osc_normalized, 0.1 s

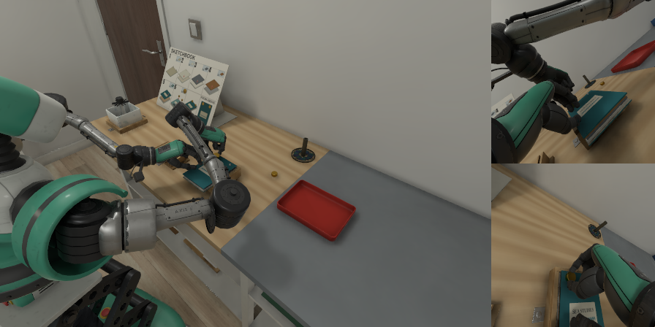R 568 -188 65, 3 -1 -100, 79 -62 3, 6, tips 9 32 124, 16 61 125, 7 45 62, -11 43 56, -22 41 51. L 479 -162 69, 49 -45 -75, -55 51 -66, 12, tips 15 -34 124, 24 -61 125, 6 -60 125, -10 -40 66, -22 -39 60. Base. Camera -67 -630 638, 69 35 -63, 44 -90 -1

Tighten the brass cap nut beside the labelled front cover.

[-0.006, -0.012, 0.001, 0.003, 0.010, 0.049, 1.00, -0.017, -0.048, 0.040, -0.014, 0.050, 0.041, 0.000, 0.000, 0.000, 0.000, 0.000, 0.000, 0.000, 0.000, 0.000, 0.000, 0.000, 0.000, 0.000, 0.000, 0.000, 0.24, 0.000, 0.000, 0.000, 0.000, 0.000, 0.000, 0.000, 0.000, 0.000, 0.000, 0.000, 0.000, 0.000, 0.000, 0.000, 0.000, 0.000, 0.000]
